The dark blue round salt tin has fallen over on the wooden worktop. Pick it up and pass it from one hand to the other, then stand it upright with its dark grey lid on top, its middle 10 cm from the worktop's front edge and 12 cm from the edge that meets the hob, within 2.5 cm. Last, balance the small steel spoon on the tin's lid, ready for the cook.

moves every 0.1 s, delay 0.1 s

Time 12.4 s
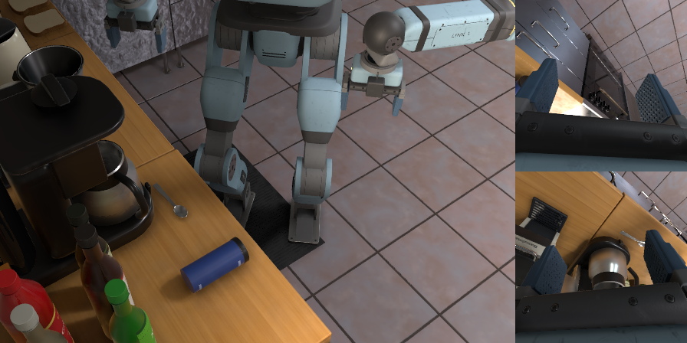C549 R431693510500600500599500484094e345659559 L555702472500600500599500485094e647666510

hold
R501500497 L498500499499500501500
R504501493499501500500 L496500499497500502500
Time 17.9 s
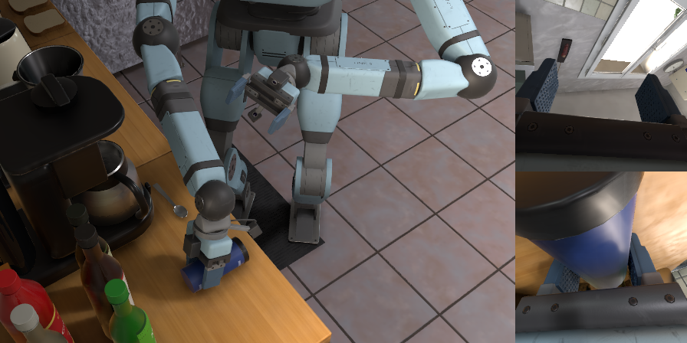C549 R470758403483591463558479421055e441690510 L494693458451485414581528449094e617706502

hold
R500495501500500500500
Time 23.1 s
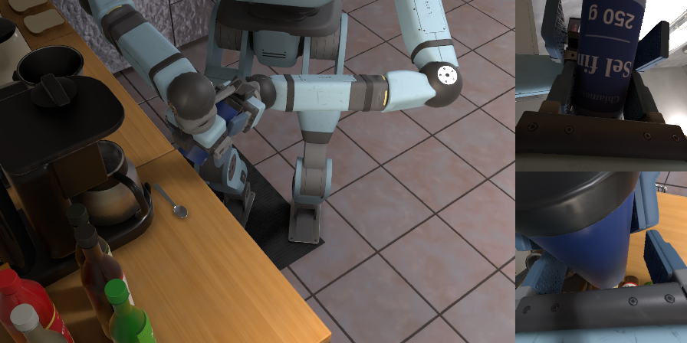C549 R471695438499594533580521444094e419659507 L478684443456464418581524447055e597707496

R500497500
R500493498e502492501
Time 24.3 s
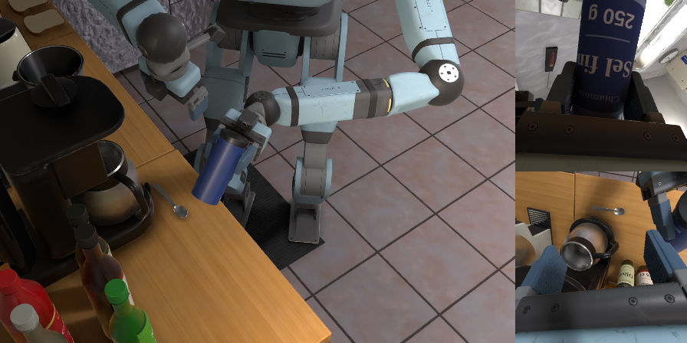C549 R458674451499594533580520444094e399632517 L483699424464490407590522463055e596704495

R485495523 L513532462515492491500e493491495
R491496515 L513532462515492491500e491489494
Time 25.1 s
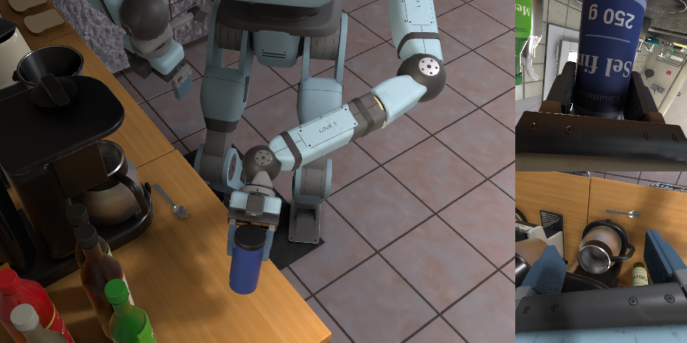C549 R453672459499594534580521444094e391631521 L495728391490539408599507492055e581697490

L509526476510495493500
L506522484507496496500
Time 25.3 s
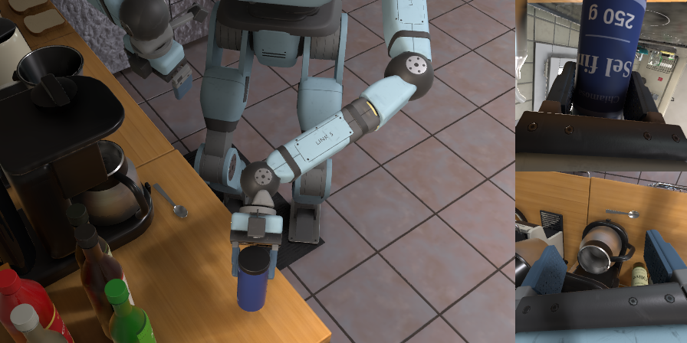C549 R453672459499594534580521444094e391631521 L497734385496547412600502497055e574696490

L504518491504498498500
L501514497
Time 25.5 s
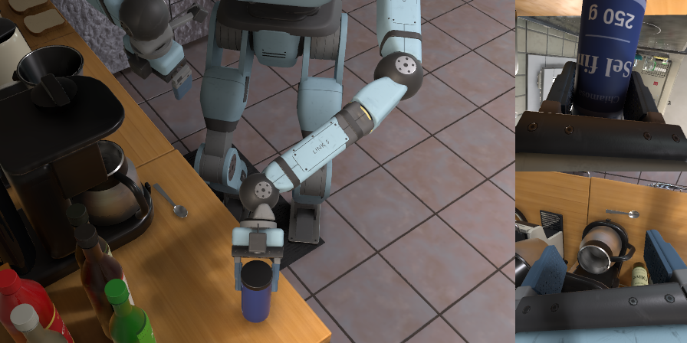C549 R453672459499594534580521444094e391631521 L498739383499550413600500499055e571697490

L500509500
L499505501
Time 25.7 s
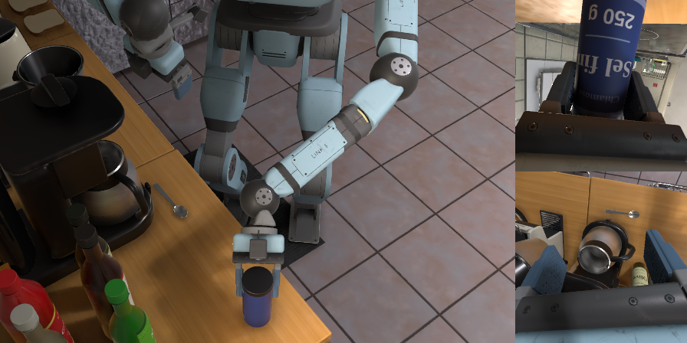C549 R453672459499594534580521444094e391631521 L498741382499550414600500499055e570698491

L500503501
hold
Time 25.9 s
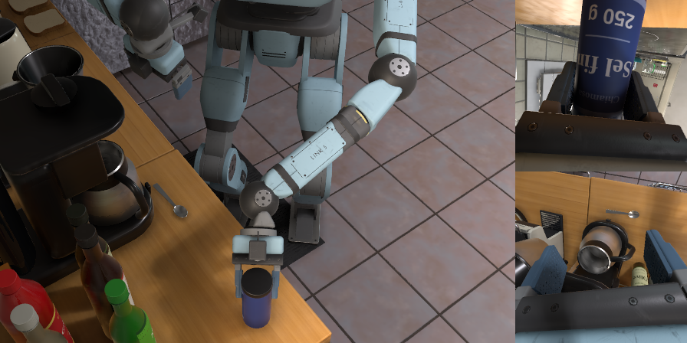C549 R453672459499594534580521444094e391631521 L498742382499550413600500499055e569698491

hold
hold
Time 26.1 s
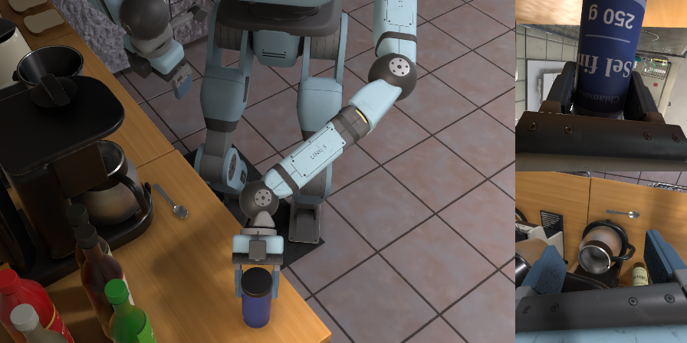C549 R453672459499594533580521444094e391631521 L498742383499550413600500499055e569698491

L500501500500499500539
hold
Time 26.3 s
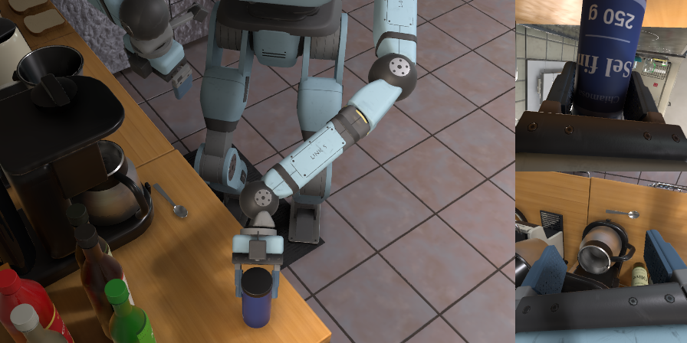C549 R453672459499594533580521444094e391631521 L498742383499550413600500499056e569698491

hold
hold
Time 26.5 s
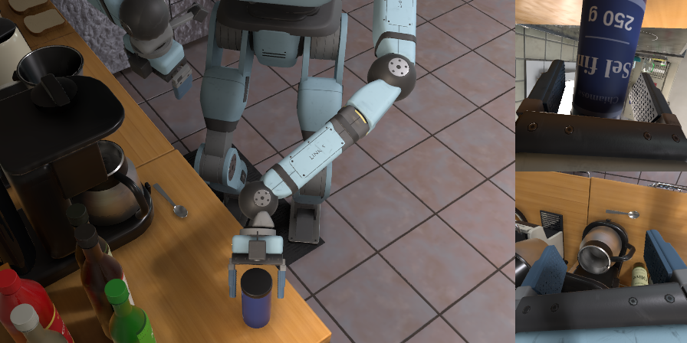C549 R453672459499594534580521444094e391631521 L498742383499550413600500499094e569698491

hold
hold
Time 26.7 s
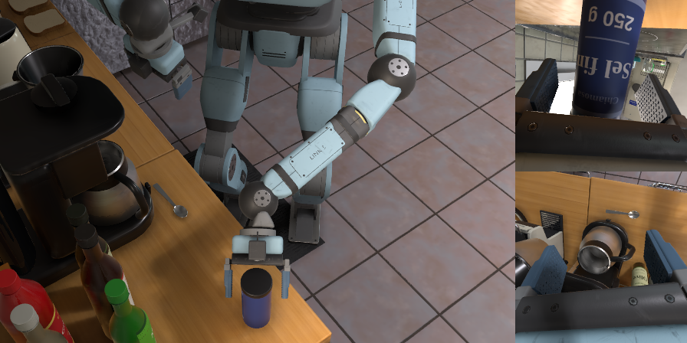C549 R453672459499594534580521444094e391631521 L498742383499550413600500499094e569698491

L500498502
L501496506
